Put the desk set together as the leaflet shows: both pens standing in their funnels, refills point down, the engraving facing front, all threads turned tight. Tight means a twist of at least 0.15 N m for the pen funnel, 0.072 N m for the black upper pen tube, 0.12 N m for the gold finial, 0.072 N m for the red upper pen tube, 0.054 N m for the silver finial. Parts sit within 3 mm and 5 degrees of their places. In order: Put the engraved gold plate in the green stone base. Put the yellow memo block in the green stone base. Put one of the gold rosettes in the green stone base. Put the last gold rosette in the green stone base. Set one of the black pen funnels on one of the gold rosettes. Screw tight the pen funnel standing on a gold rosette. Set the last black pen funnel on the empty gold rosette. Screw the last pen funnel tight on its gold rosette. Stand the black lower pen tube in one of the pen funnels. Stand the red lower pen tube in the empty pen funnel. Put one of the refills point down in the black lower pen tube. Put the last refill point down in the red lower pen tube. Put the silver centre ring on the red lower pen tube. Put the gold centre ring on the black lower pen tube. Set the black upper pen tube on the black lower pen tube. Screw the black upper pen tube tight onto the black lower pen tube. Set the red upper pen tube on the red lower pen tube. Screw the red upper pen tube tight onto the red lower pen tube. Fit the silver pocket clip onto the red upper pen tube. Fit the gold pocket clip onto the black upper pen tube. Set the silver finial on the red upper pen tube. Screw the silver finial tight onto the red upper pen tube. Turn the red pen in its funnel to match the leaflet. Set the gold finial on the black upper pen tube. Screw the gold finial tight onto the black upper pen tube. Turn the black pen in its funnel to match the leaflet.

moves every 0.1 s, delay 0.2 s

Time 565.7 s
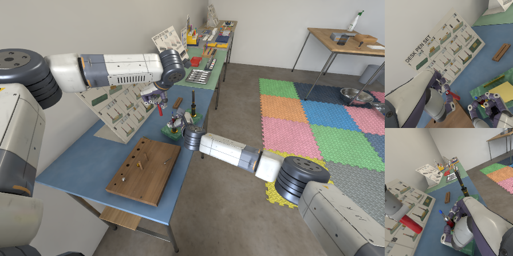C545 R477621386423544546551500586008t517527607i519556608m506544574r490541566l479539559e568594296 L468597379500600500586500450002t517466606i519443608m507456563r490457556l478458551e420539322 E512544

Rt500502499i500499499 L518497509500486500500e536487505
Rt501505498i501497497m500500498r500500498l500500499 L513496507501489500500e527489502
Rt501508497i502495495m500500497r500500497l501500497 L509497505501493500500e520495502
Rt501508497i502493495 L505498503500496500500e513496501
Rm500500497r500500497
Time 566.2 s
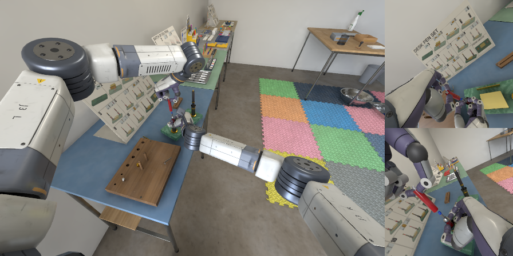C545 R477621386423544546551500586003t518531605i519554607m506544573r490541564l479539558e568593296 L476595384500600501596500471002t517466606i519443608m507456563r490457556l478458551e436536325 E512544

Rt500506498i501489495m500500497r500500497l501500498
Rm500500497l501500498
Ri501489494m500500497r500500497l500500498
Rm500500497l500500498
hold
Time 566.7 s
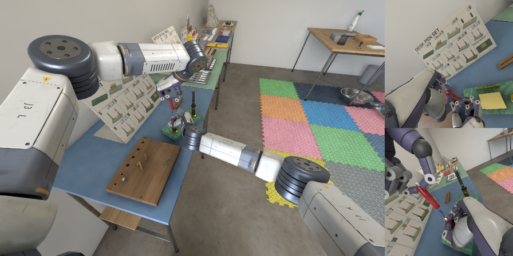C545 R477621386423544546551500586001t518534606i519554609m506544568r491540560l480539555e568593296 L477595384500600500596500473002t517466606i519443608m507456563r490457556l478458551e438535325 E512544

Rm500500497r499501497l500501498
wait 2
Rt500503498i501494497r501500500 Lt502491496i501510494m500499500
Rt500499500i500499500m500500501r501499501l500499501
Rt500498500i500502500
Rt500495501i500504499
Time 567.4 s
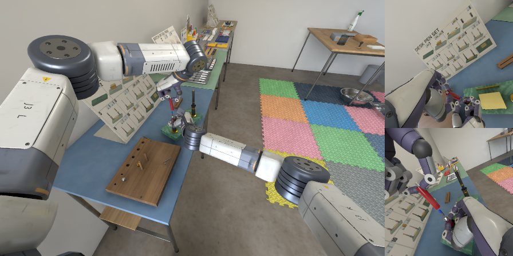C545 R477621386423544546551500586001t518534606i519555609m506544564r490541557l479540552e568593296 L477595384500600500596500473002t518466606i518443608m507455563r490457556l478458551e438535325 E512544

Rt500494501i499508499m500500502r500500502l501500502
Rt500495500i499508499m500499505r499500503l501500503
Rt499501499i499504499m500500506r499499504
Rt500504499m500500506r499500502
Ri500499500m500500504r500500502l500500502
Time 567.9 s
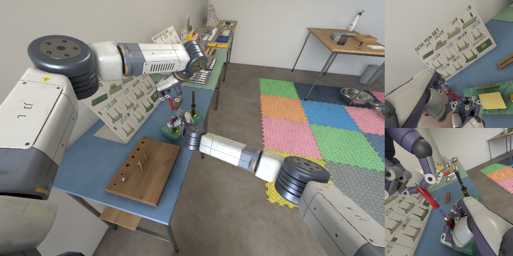C545 R477621386423544546551500586011t518527607i518563608m506543568r490540560l479539555e568593296 L477595384500600500596500473002t518466606i518443608m507455563r490457556l478458551e438535325 E512544

Rt500502500m500500502r500500502
Rm500500502l500500502
Rr500500502l500500502
Rr500500502
hold
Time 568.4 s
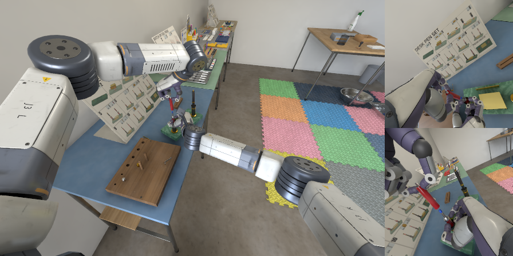C545 R477621386423544546551500586007t518531606i518563608m507543574r490540564l479539558e568593296 L477595384500600500596500473002t518466606i518443608m507455563r490457556l478458551e438535325 E512544

Rl500500501
R501500499r500501501
R501499499t500505500i501495500
hold
Ri501495500
Rt500497500i500495500
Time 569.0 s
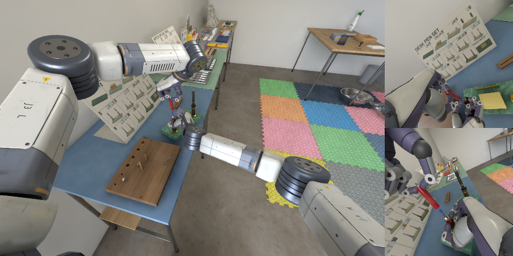C545 R477621386423544546551500586006t517532606i518562608m507543574r490540566l478539560e569594296 L477595384500600500596500473002t518466606i518443608m506455563r490457556l478458551e438535325 E512544

Rt500497499i500499499
Rt501502498i501497498m500500499r500500499l501500499
Rt501508496i501495496m500500497r500500497l501500497
Rt501509496i501492496
Rm500500497r500500497
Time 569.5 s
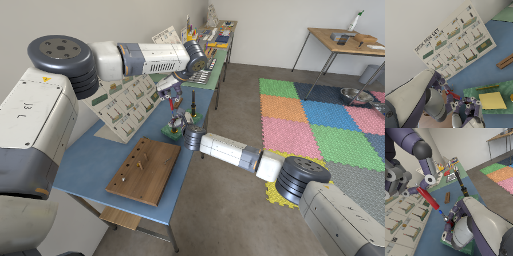C545 R477621386423544546551500586003t517532606i519557608m507543574r490540566l479539560e569593296 L477595384500600500596500473002t518466606i518443608m506455563r490457556l478458551e438535325 E512544

Rt501508497i502491496m500500497r500500497l501500497
Rt501509496m500500497
Ri502491495m500500497r500500497
Rm500500497r500500497l500500498
L502502500500500502500
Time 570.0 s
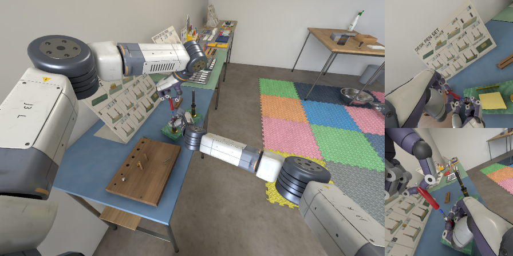C545 R477621386423544546551500586001t518534606i519556608m507544569r490540561l480539555e569593296 L477595384500600500596500473002t518466606i518443608m506455563r490457556l478458551e438535325 E512544

Rm500500497r500501497l500501498 L505504501499500506500
L505505502499500506500
Rm500500497l500501499 L503505501
L500505500500500501500
R500500500m500501498r499501499l500501499 L499505500
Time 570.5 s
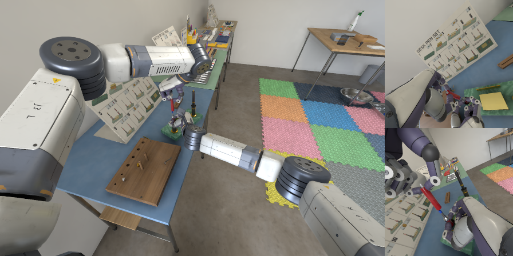C545 R477621386423544546551500586001t518534606i519556608m507544565r491541557l479540552e568593296 L478596384494600499596506473002t518466606i518443608m506455563r490457556l478458551e442536326 E512544

L500506500t500492497i502510493
L500507500
L500508500
Rr500502499l500501500 L500507500
L500507500
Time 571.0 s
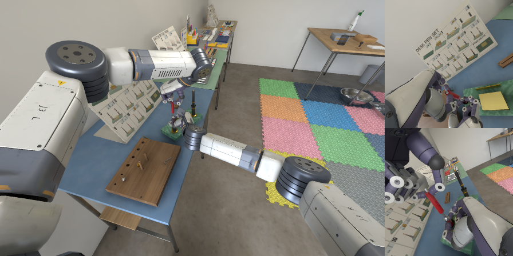C545 R477621386423544546551500586001t518534606i519556608m507545563r490542556l479541551e569593296 L478600384493600499596506473002t518466607i518443608m506455563r490457556l478458551e443538326 E512544

L500506500
L500504500
hold
hold
L500500500
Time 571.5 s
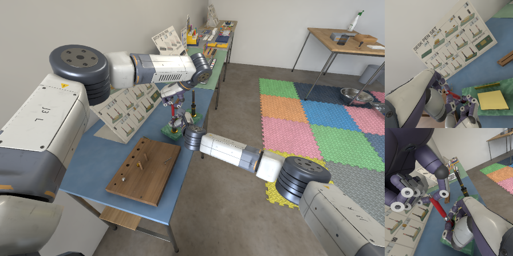C545 R477621386423544546551500586001t518534606i519556608m507545563r490543556l478542551e569593296 L478602384493600499596506473002t518466607i518443608m506455563r490457556l478458551e443540326 E512544

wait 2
L499501500501500499500
L499502499501500498500
L499502500
L500502500
L500502500
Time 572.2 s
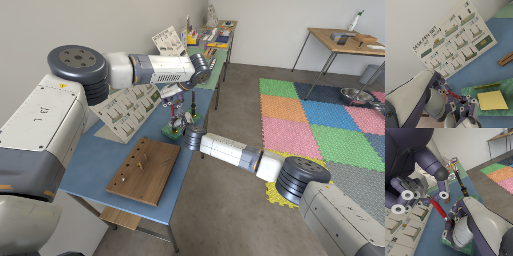C545 R477621386423544546551500586001t518534606i519556608m507545563r490543556l478542551e569593296 L478603384495600500596505473002t518466607i518443608m507455563r490457556l478458551e441540326 E512544

L500502500
hold
hold
L501500500
hold
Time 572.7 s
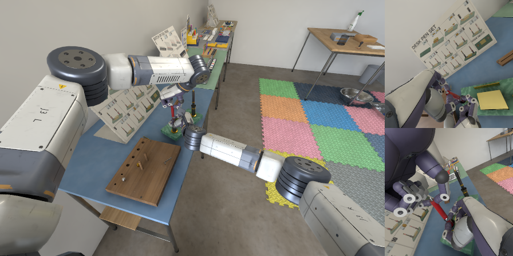C545 R477621386423544546551500586001t518534606i519556608m507545563r490543556l478542551e569593296 L478604384495600500596505473002t518466607i518443608m506455563r490457556l478458551e441540326 E512544

hold
hold
Rt502513493i502487491 L499501501500521500500t501487494i503514491
Rt502515492i502485490 L499501501499542500500t502485492i504516489e463487493
Rt502516491i503484489 L498500501499551499500t502484492
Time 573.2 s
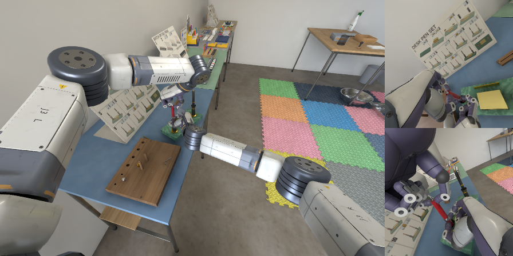C545 R477621386423544546551500586001t518534606i519556608m507545563r490543556l478542551e569593296 L478604384495600500595505469002t518466607i518443608m506455563r490457556l478458551e441540326 E512544

Ri503484490 L499500501499552499500e452491487
L500500501499552499500
L500500501499552500500
L500500501499552499500e458505483
L500500501499551499500
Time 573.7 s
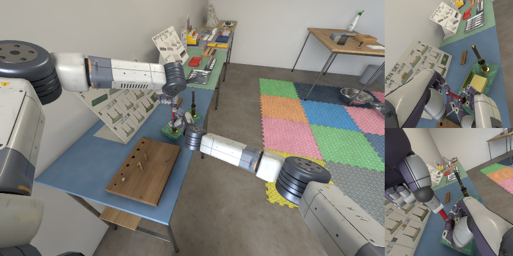C545 R477621386423544546551500586001t518534606i519556608m507545563r490543556l478542551e569594296 L478605385497600502521503402002t518466607i518443608m507455563r490457556l478458551e414537319 E512544

L500500501499545499500e475504487
L500500502499539499500
L501500502499536499500
L500500501499535499500
L500500501499534499500
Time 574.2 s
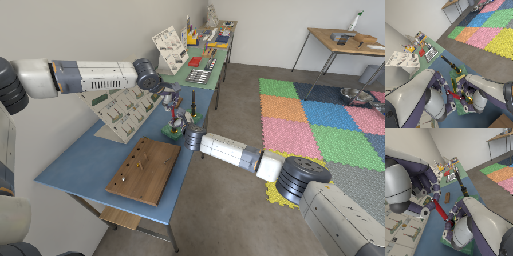C545 R477621386423544546551500586001t518534606i519556608m507545563r490543556l478542551e569593296 L478604385498600501449500414002t519466607i518443608m507455563r490457556l478458551e403538314 E512544

L501500501499535499500e502534506
L502500501499540499500e510544510
L501500500499544499500
L501500500499547500500
L502500499499550500500
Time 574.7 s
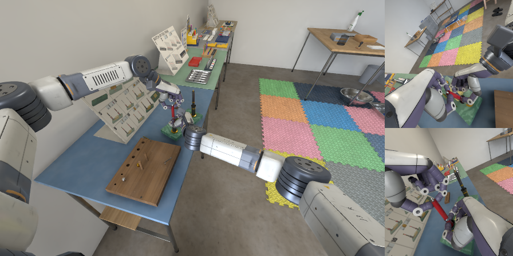C545 R477621386423544546551500586001t518534606i519556608m507545563r490543556l478542551e569593296 L479604386500600500406500466002t519466607i518443608m507455563r490457556l478458551e403554316 E512544

L502500499499548499500
L501501499499544500500
L501500499500536501500t500489495i502511493
L501500499500520501500t500497499i501503499
Lt500502500i500499500
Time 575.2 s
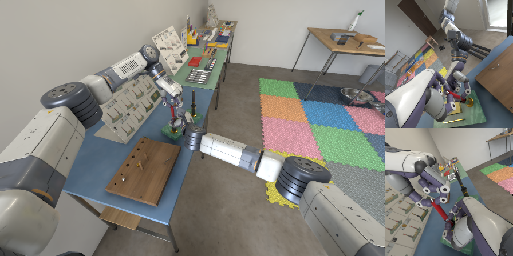C545 R477621386423544546551500586001t518534606i519556608m507545563r490543556l478542551e569593296 L479604385501600498415502552002t519466607i518443608m507455563r490457556l478458551e434559327 E512544

Lt500504501i499496500
L499500501501499502500t500505500i499495500e498496500
L500500501501499503500e496495498
L500500500502493503500t500501500i500496500m500501502r500501501l500501501e484498497
L499500500502476502500t500499500m500501505r500501502
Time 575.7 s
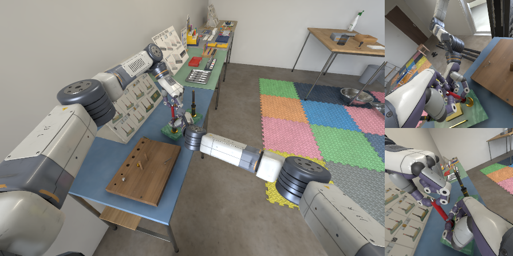C545 R477621386423544546551500586001t518534606i518556608m507545563r490543556l478542551e569593296 L479604385499600498417500556009t519471607i518439608m506455563r490457556l478458551e436557327 E512544

L497499501502459501500t499499500m500500506r500502506l500501504e439501485
L497500500501450500500t499499499m500500506r500501504l501503505
Re501500500 L499500500501448499500m500500506r500502507l501502506e447492479
L500500501502451499500m500501505r500501505l500500503
L499499501502455499500l500499503e471480484
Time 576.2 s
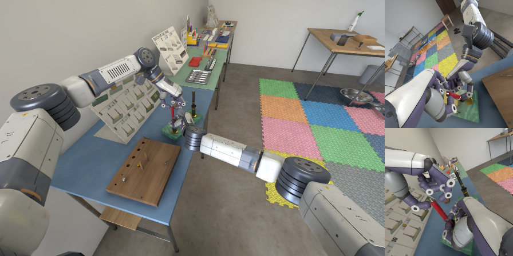C545 R477621386423544546551500586001t518534606i518556608m507545563r490543556l478542551e569594296 L479605385497600499401496489009t518470607i518436608m507456571r490459561l479461556e411557320 E512544

L499500500501458499500r500500502l500500502
L498500499501460500500
L499500500501460500500
L500500500501460500500e502494501
L500500500501459500500e507510506
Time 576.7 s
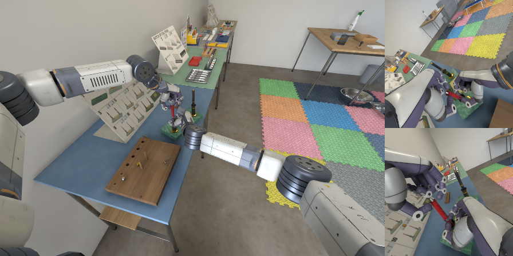C545 R477620386423544546551500586001t518534606i518556608m507545563r490543556l478542551e569593296 L478604385497600499438498421009t518470606i518436608m507456574r490460566l478461559e401545314 E512544

L499501500501456500500
L499501499501450501500
L500499499501447501500
L501500499501447501500
L500501499501447501500t500495500i500505500
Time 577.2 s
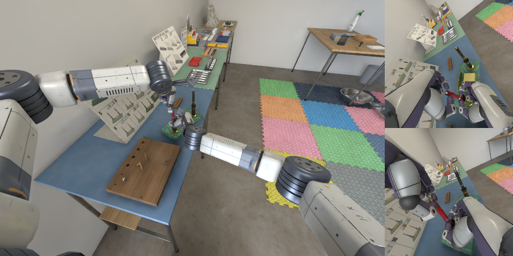C545 R477621386423544546551500586001t518534606i518556608m507545563r490543556l478542551e569593296 L478604385499600499519500402009t518470606i518436608m507456574r490460566l478461559e411548320 E512544

L500500499501447501500
L501501498500446501500i500505500e551501513
L501502497499446501500t500502500i501506500e553490509
L502500498500455501500t500502499i500502499e547485505
L501499499500476501500t501495496i502507495m500500498r500500498l501500499
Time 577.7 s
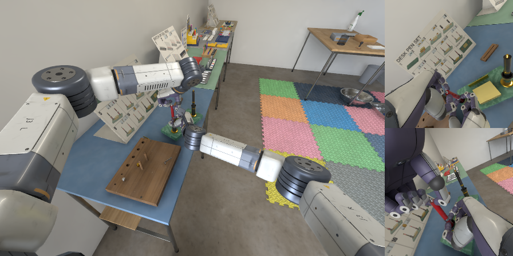C545 R477621386423544546551500586001t518534606i518556608m507545563r490543556l478542551e569593296 L478605385499600500588501453003t517466607i518440608m507456574r490460566l478461559e430549326 E512544

L500499500499501501500t502486493i502511492m500500497r500500497l501500497e503490498
L498500500499528500500t502486493i503512492m500500497e478486496
L499500501499546500500t501490496i502511495m500500497r500500497
L499500500498553500500t501488494i503512493m500500497r500500497l501499498
L499500501498554499500t501487494i503514492m500500497l501499498
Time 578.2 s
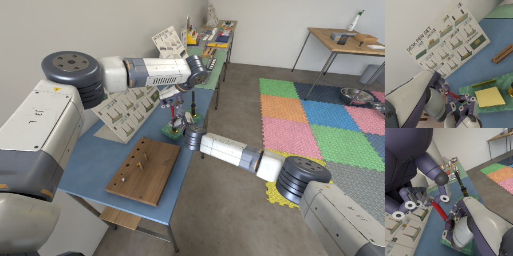C545 R477621386423544546551500586001t518534607i518556608m507545563r490543556l478542551e569593296 L478604384498600500590502457002t518466605i518442607m507456571r490460563l479461557e438542326 E512544

L500501501498554499500t501485492i503515490m500500497r500500497l500499498
L500501501499554499500m500500497l500500498
L501501501499555499500m500500497r500499497l500500498e459505483
L500501501499553499500m500500497l500499498
L500501501499547499500
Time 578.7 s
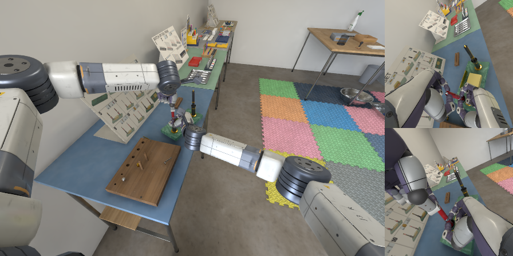C545 R477621386423544546551500586001t518534607i518556608m507545563r490543556l478542551e569593296 L478604385497600499503499400001t517466606i518443608m507456566r491460559l479460553e409542318 E512544

L500501501499543499500m500499498r499499498l500499499
L501501501499541499500
Rt501516491i504484488 L500501501499539499500
L501501501499538499500r500498499l500499499
L501501501499541499500e509527507
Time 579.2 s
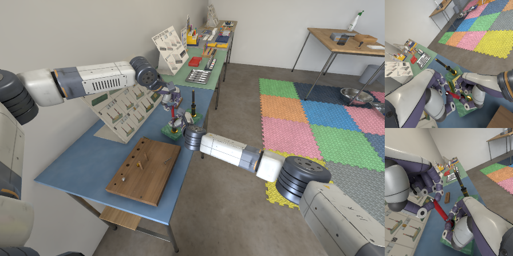C545 R477621386423544546551500586001t518534607i518556608m507545563r490543556l478542551e569593296 L478604385497600499430497429002t517466606i518443608m507455563r490459556l478459552e401548315 E512544

L501501500499544499500
L500501500499546499500
L501501500499550500500
L502501500499551500500
L502501499498548500500
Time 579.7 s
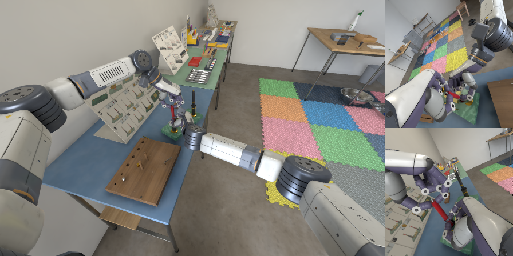C545 R477621386423544546551500586001t518534606i518556608m507545563r490543556l478542551e569593296 L479604385498600500400498504002t517466606i518443608m507455563r490457556l478458551e414558321 E512544

L501501499498542501500
L501501499499525501500
hold
hold
Lt501486492i503514491
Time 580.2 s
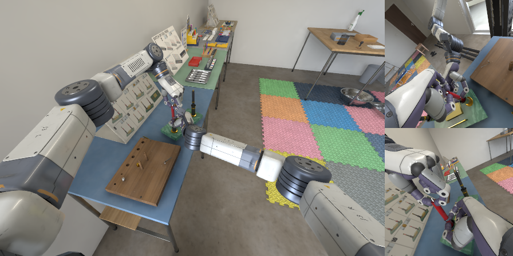C545 R477621386423544546551500586001t517534606i518556608m507545563r490543556l478542551e569593296 L479604385499600499419499558002t518466606i518443608m507455563r490457556l478458551e436558327 E512544

L500500501t501493497i502507496
L499500502t500501500i500500501
L499500501500499500500t500503500i499498500
L499500501500496500500t500505501i499495500
L499500501501481501500e468500495
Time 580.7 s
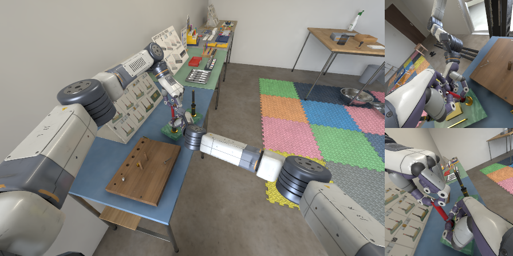C545 R477621386423544546551500586001t517534606i518556608m507545563r490543556l478542551e569593296 L479604385498600499418499558004t518467606i519442609m507455563r490457556l478458551e436558327 E512544

L499500501501464501500t500502500i500495500m500500501r500501501l500500501
L498500500501454500500t500499500m500501505r500502504l500502504e437500481
L498500500502449499500m500502507l500501503
L499499500502450499500m500502508r500502506l500501504
Re500500501 L499499500501453499500m500500506r500501504e465488482
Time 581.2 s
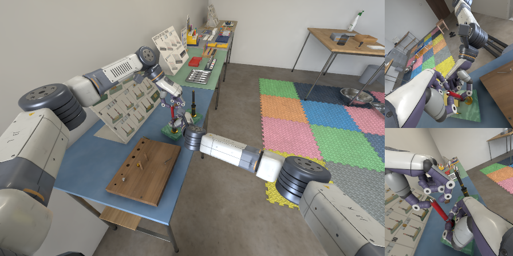C545 R477621386423544546551500586001t517534606i518556608m507545563r490543556l478542551e569594296 L478605386496600499400496497009t518470607i518436608m507456567r490459559l478459554e413558321 E512544

L499499500501456499500i500501500l501502504
L499500500502459500500m500499502r500500502
L500500500502460500500r500500502l501501503
L500500499501459500500r500500502
L499500499501458500500r500500502e504506503
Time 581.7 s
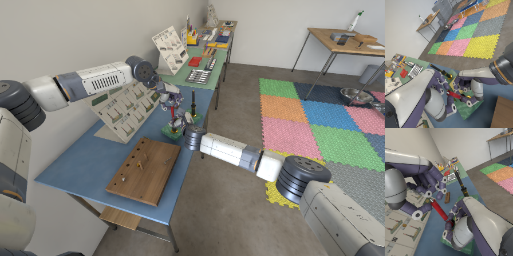C545 R477621386423544546551500586001t517534606i518556608m507545563r490543556l478542551e569593296 L478605386497600500433498426008t518469607i518437608m507456573r490460564l479461558e401551314 E512544

L500500500501456500500l500500501
L499501500501451500500m500500501
L500500500501448501500
L501500499501446501500
L500500499501446501500t499495500i500505500e545494518
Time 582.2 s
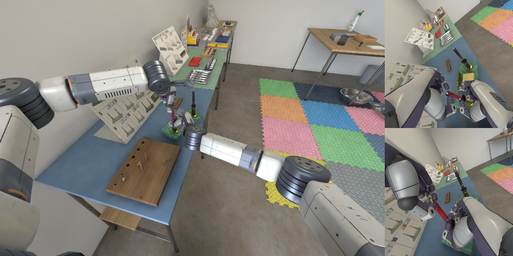C545 R477621386423544546551500586001t517534606i518556608m507545563r490543556l478542551e569593296 L477605385498600499513500401008t518469607i518437608m507456574r490460566l479461560e409552319 E512544

L500500499501446501500
L500500499500446501500i501506500e551497514
L501502498499446501500t501502499i501506499e553489510
L501501498500450501500t501500498i500503498e551481506
L502499498500469501500t502493495i501508495m500500497r500500498l500500498
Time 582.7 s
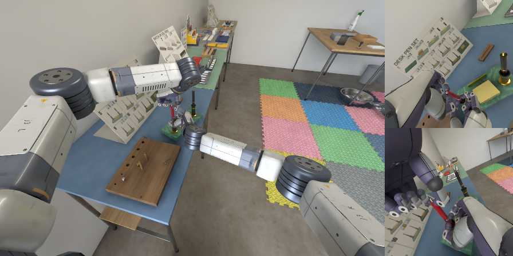C545 R477621386423544546551500586001t517534606i518556608m507545563r490543556l478542551e569593296 L477604385498600500590501457002t517466607i519442608m507456574r490460566l479461560e433549327 E512544

L501499499500492501500t502485492i502511492r500500497l501500497e511489499
L498500500499521500500t502484492i503513492m500500497e486484497
L498500501498542500500t502484491i503515491m500500497r500500497l501499497
L499500501498552500500t501486493i501513492m500500497r500500497
L500501501498554499500t501485492i503515491m500500497l500500498
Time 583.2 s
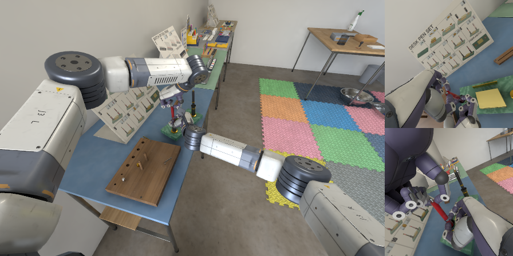C545 R477621386423544546551500586001t517534606i518556608m507545563r490543556l478542551e569593296 L477604385497600500592502462002t518466606i519443608m507456571r490460563l479461557e439543327 E512544

L500501501499553499500t500484491i503515490m500500497r500500497l500500498
L500501501499554499500m500500497l500500498e453503484
L500501501499554499500m500500497r500499497l500499498
L500501502498553499500e463506483
L500501502499549499500m500500497l500499498
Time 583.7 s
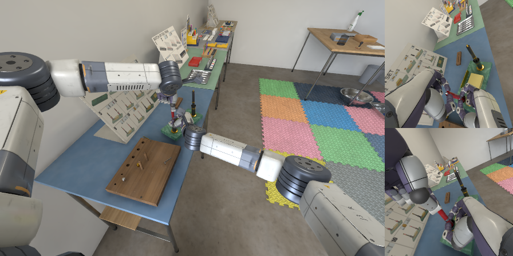C545 R477621386423544546551500586001t517534606i518556608m507545563r490543556l478542551e569593296 L478604385497600499508500400002t518466606i520443608m507456566r490460559l479460553e410541319 E512544

L500501501499544499500m500499498r499499499
L500501501499541499500
L501501501499539499500
L501501502499539499500m500499499r500499499l500499499
L501501501498540499500e507528507
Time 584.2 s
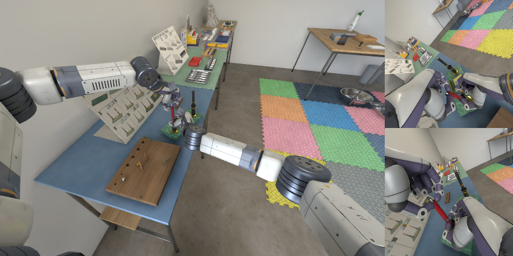C545 R477621386423544546551500586001t517534606i518556608m507545563r490543556l478542551e569593296 L478604385497600500433498426002t518466606i520443608m507455563r490458557l478459551e401547314 E512544

L501500501498542499500e517537511
L500501500498545499500
L501501500499549499500
L501501500499551500500
L502501499498550500500
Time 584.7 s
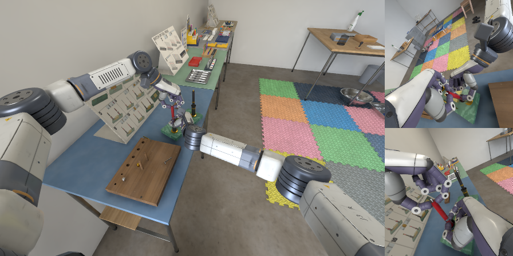C545 R477621386423544546551500586001t517534607i518556608m507545563r490543556l478542551e569593296 L478605386498600500400498498002t518466606i520443608m507454562r490458556l478458551e412560320 E512544

L501501499498546501500
L501501500499530501500
hold
L500501500500502501500
hold
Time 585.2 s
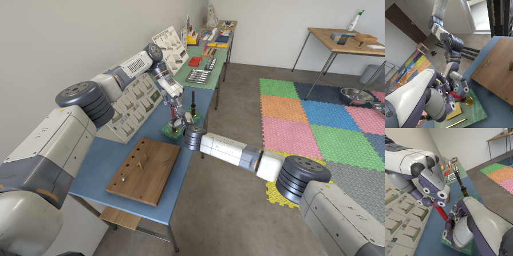C545 R477621386423544546551500586001t517534606i518556608m507545563r490543556l478542551e569593296 L479605385499600499419499558002t518466606i520443608m507454562r490458556l478458551e436559327 E512544

Lt502486493i502514492r500499500
L500500501t500494497i500506497
Lt500501500i501500500r500501500
L500500502500499501500t500503500i501497500r500501500e501494500
L500500501500497501500t499505500i500495500e497497500
